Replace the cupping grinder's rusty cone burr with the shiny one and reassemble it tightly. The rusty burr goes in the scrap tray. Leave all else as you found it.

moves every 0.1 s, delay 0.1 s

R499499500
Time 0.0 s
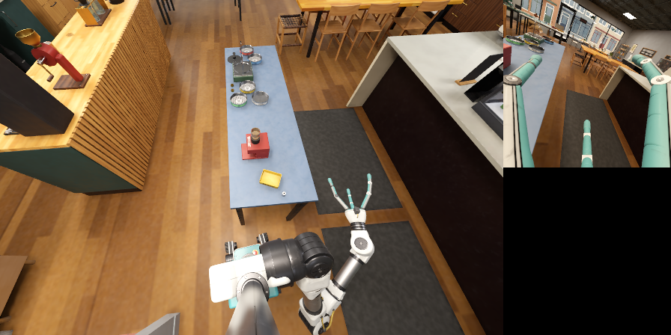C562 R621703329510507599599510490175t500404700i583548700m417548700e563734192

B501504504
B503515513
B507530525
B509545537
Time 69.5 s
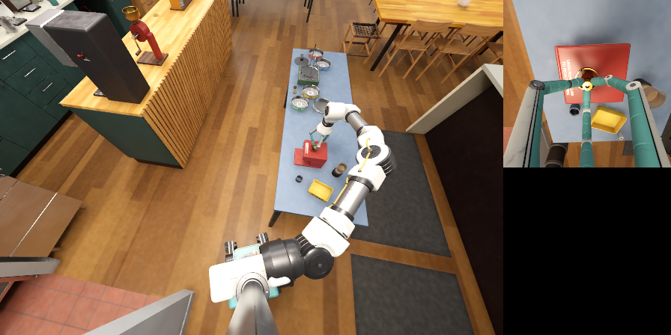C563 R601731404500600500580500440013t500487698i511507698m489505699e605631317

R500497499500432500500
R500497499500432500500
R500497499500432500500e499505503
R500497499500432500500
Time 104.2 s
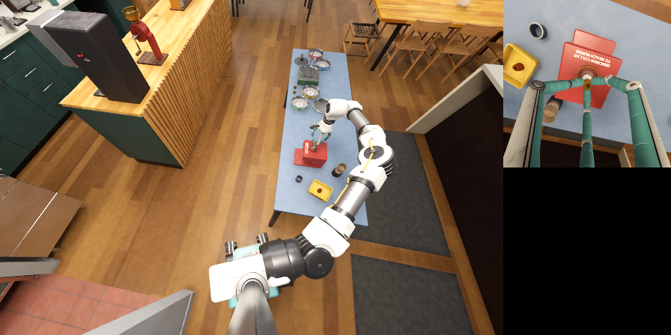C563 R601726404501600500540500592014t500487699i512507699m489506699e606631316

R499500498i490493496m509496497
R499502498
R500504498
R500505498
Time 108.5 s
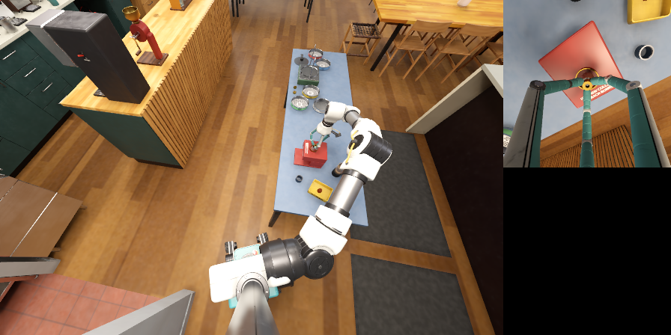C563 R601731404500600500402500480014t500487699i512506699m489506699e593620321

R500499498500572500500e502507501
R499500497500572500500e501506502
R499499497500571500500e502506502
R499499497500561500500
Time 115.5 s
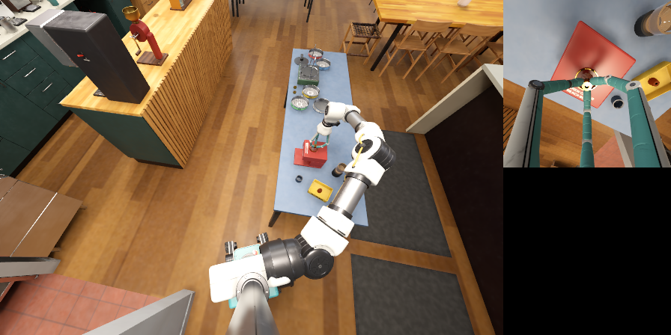C563 R601731404500600500475500403013t500487698i512505698m489506698e599625319

R499498498501574499500
R499498498500573499500i484496494
R499498498500574500500
R499498498500573500500e495502505
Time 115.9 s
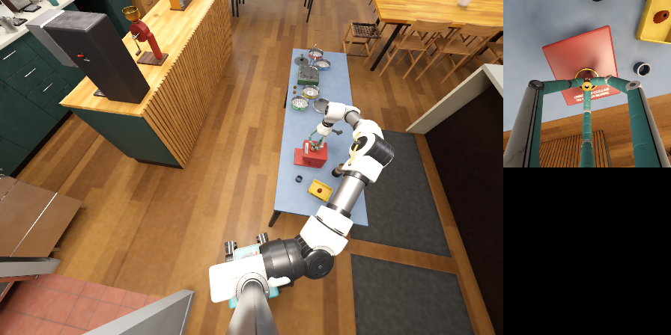C563 R601731404500600500411500453013t500487698i511506698m489506699e596622320

R499498498500574500500e498504503
R499498498500573499500e501507503
R499498498500574499500e501507502
R499498498500573499500
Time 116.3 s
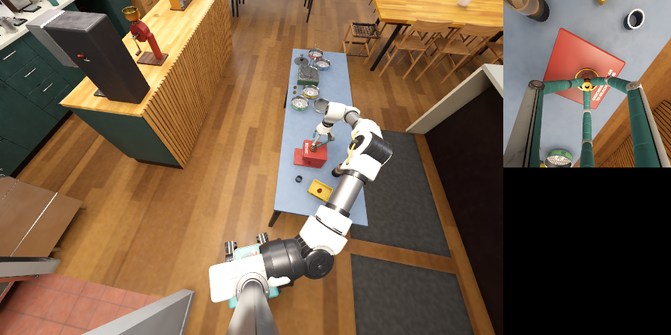C563 R601731404500600500406500534013t500487698i511506698m489506699e594621321

R499498498500571500500e496504504
R499498498500559500500
R499498498500543500500
R499498498500525500500
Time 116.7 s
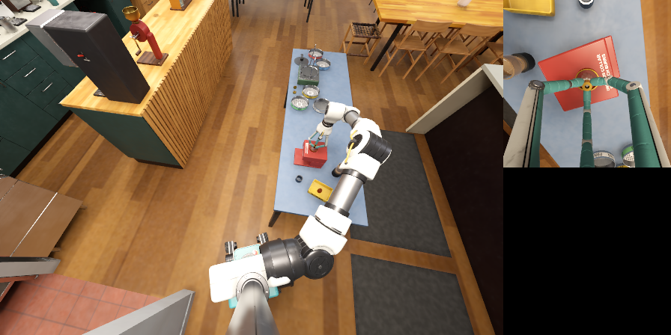C563 R601731404500600500454500589013t500487698i511507698m489507699e593620321

Rm516490493
hold
hold
hold
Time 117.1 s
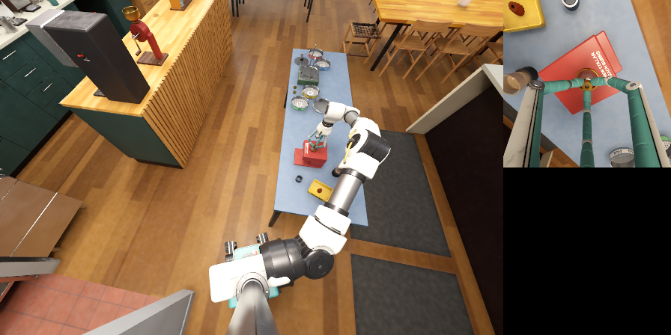C563 R601731404500600500469500595013t500487698i511507698m489507699e592619321

Rt500506498i488496496m512493495
R499498498501498500500t500502500i496499499m504498499
R499498498501495500500t500499500i501500500m499500500
R500498498500491500500t500499500i501501500m499500500
R500498498500483500500t500498500i501501500m499501500
R499499499500472500500t500498500i502501500m499501500
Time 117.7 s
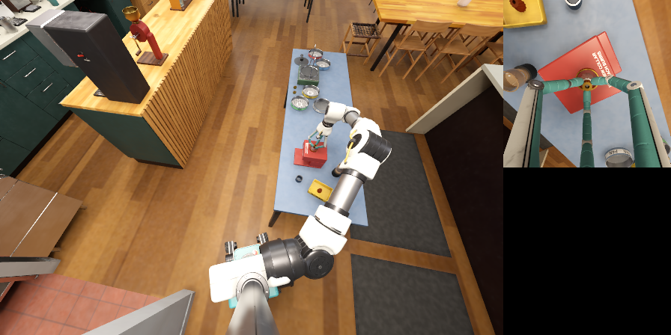C563 R601731404500600500463500593017t500486698i513508699m487508699e592619321

R499499498500456500500t500496500i503502500m497502500
R499498498500442500500t500497500i503502500m496502500
R499498498500433500500t500497500i503502500m496502500
R499498499500429500500t500497501i503501500
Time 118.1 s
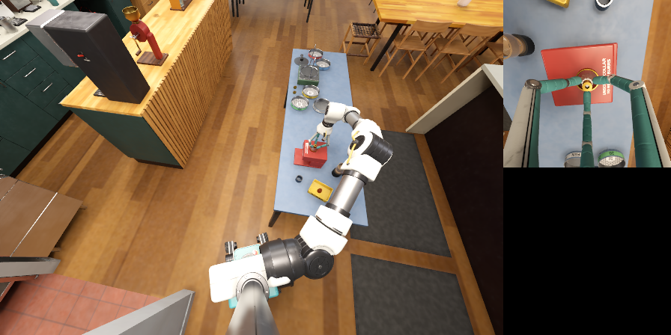C563 R601731404500600500423500563025t500482698i516510699m483510699e594621321

R499498499500428500500
R499498499500428500500t500498501i501500501
R499499498500428500500
R499499498500428500500
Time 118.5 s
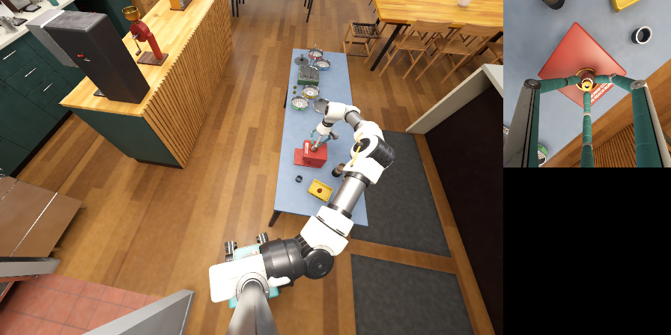C563 R601731404500600500401500488030t500479699i519511699m482511699e598624320

R499498498500428500500
R499498498500427500500
R499498498500427500500i501500500
R499498498500427501500e509516499
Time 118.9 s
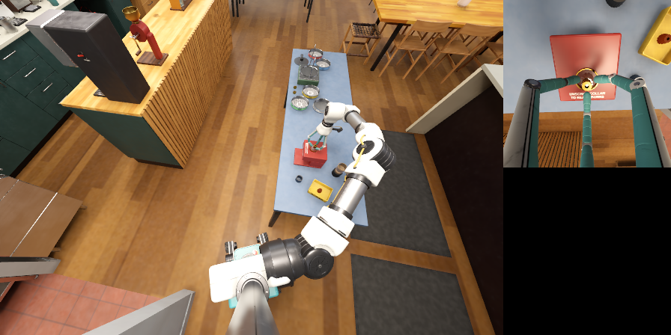C563 R601731404500600500441500419030t500478699i518510700m482511699e601626319

R499498498500428501500
R499498498500428500500
R499498499500428500500
R499498499500427500500
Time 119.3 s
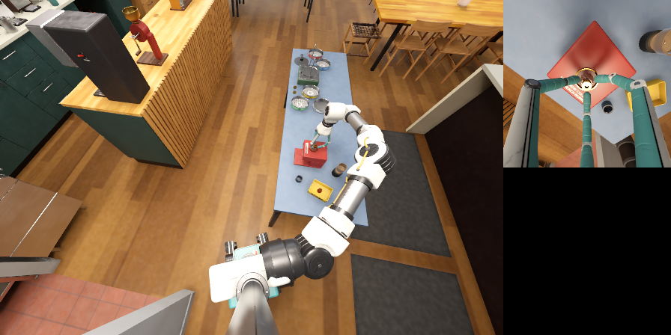C563 R601731404500600500519500402030t500478699i519510700m482511699e603630318

R499499498500427500500
R500499498500427500500
R499498498500428500500
R498498498500428501500
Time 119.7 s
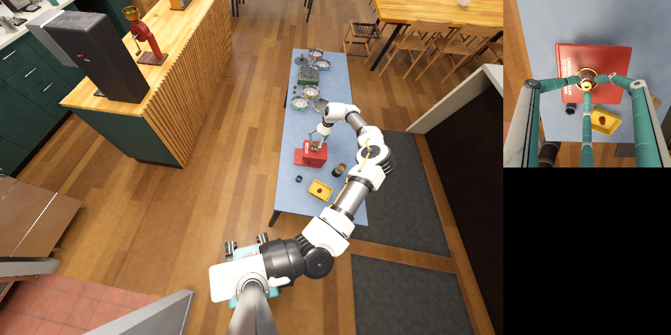C563 R601731404500600500585500447030t500478699i519510700m482511699e605632317

R499498498500428500500
R499498498500427501500
R499498498500427500500
R499498498500430500500
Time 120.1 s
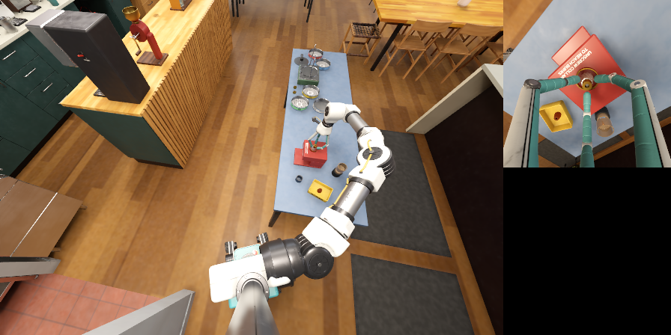C563 R601731404500600500597500526030t500478699i519510700m482510699e606633317

R499498499500442500500
R499499498500458500500
R499498498500475500500
hold
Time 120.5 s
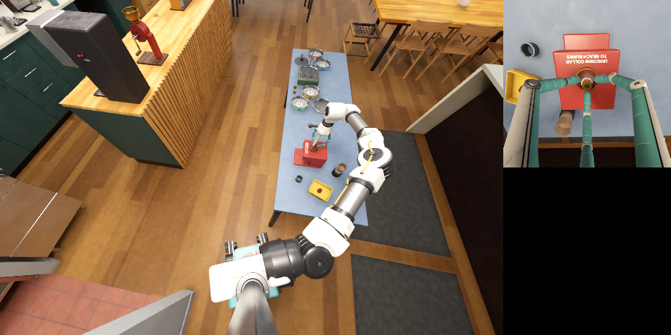C563 R601731404500600500563500578030t500478699i519510700m482510699e607635316

hold
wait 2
Rt500503500i497499500m502499500
R499499499500501500500t500505500i495498500m504498500
Rt500505500i495498500
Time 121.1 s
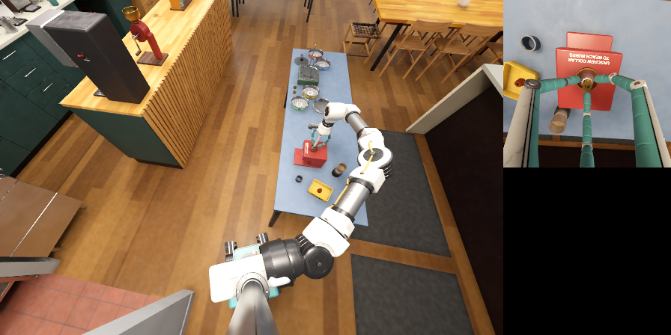C563 R601731404500600500558500582029t500479699i519510700m482510699e607635316

R499499499500502500500t500505500i495497500m504498500
R499498498500504500500t500504500i496497500m503498500
R499498498500506500500t500503500i497498500m503498500
R499498498500514500500t500504499i495497498m504498499
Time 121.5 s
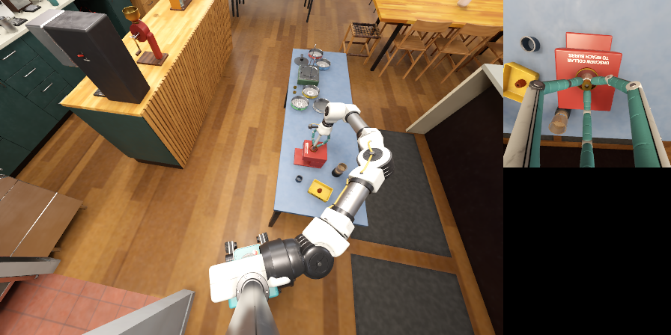C563 R601731404500600500560500580017t500485700i513507700m487508699e607635316

R499498498500523500500t500508497i489494495m509495496
R499498498500541500500t500509497i488493495m509494496
R499498498500556499500t500508497i489494496
R499498498500567499500m508493497
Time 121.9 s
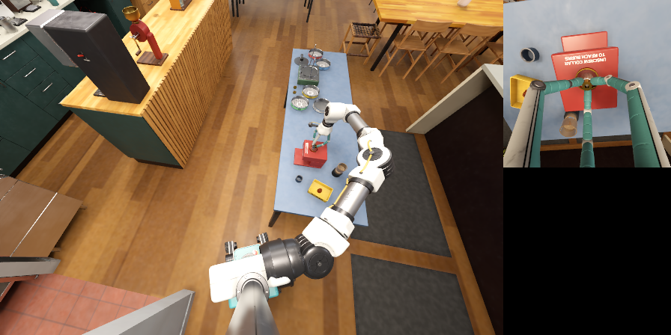C563 R601731404500600500577500564014t500487699i512506699m489508698e607634316

R499498498500571499500t500508497i488494496
R499498498501573500500
R499498498501573500500
R499498498501573500500t500509497i488494495m509492496
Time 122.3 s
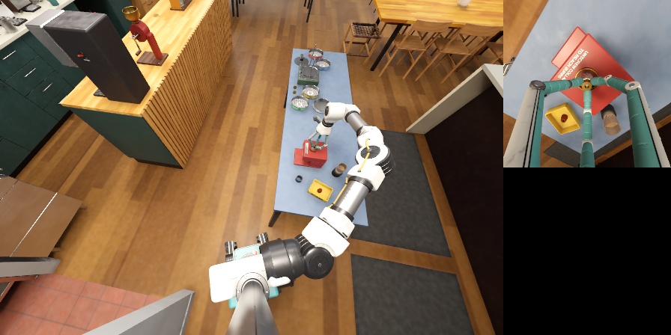C563 R601731404500600500600500493013t500487699i511506699m489507699e605632317

R499498498500573499500t500508497i489494495m508493496e494499504
R499498498500574499500
R499498498500574499500t500509497i489494495m509493496
R499498498500574500500t500508498i489494496m508493497
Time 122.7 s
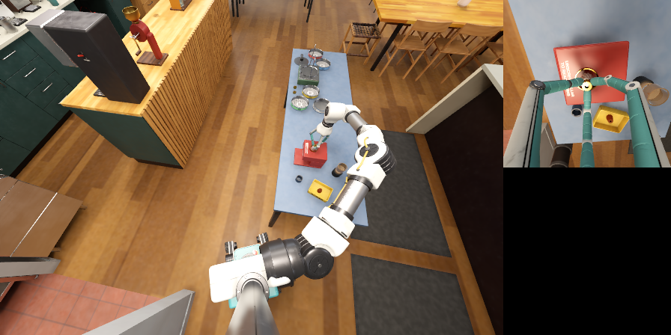C563 R601731404500600500562500422013t500487699i511506699m489507698e603630318

R499497498500573500500t500510497i488494496m510492496
R499498498500573500500t500508497i490494496m508493496
R499498498500573499500
R499498498500573499500
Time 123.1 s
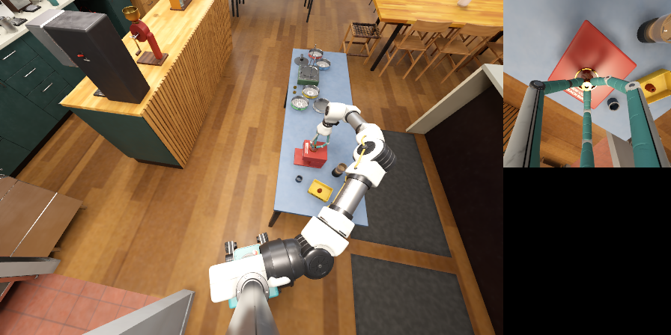C563 R601731404499600500484500401013t500487699i511507699m489507698e601627318

R499497498500574499500t500509497i489494495m509492496
R499498499500574499500t500510497i487493495m511491496
R499498499500574499500t500508498i490494496m508493497e491499505
R499498498501573499500
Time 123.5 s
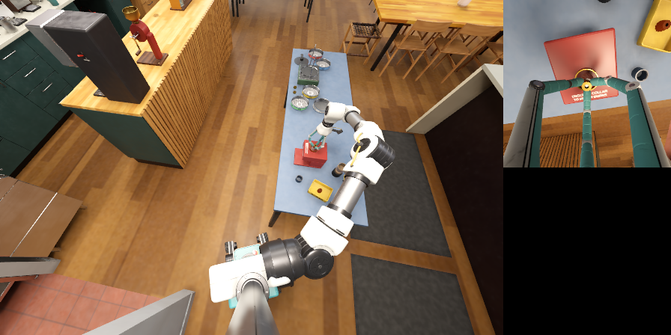C563 R601731404500600500417500445013t500487698i511507699m489507698e597624319

R500498498501573499500
R500498498501573500500e492499506
R500498498500573500500e494502505
R500498498500573500500t500509497i488492495m510491496e499506504
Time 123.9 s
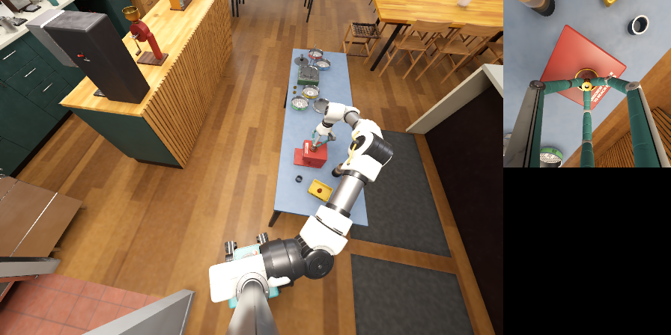C563 R601732404500600500403500524014t500487699i511507699m488507699e594621321

R500498498500571500500t500508497i490493496m508492496
R499498498500559499500t500509497i488492495m510491496
R499498498500543499500t500510496i486491494m512490495e495503504
R499498498500525499500t500512496i485490493m513489494
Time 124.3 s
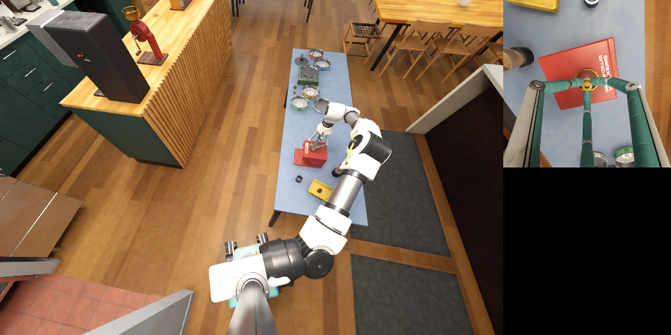C563 R601732404500600500449500586013t500487699i511507699m489507698e593620321

Rt500510497i488492495m511491496
Rt500508498i490493496m508493497
Rm509492496
Rt500510497i487491495m510491495
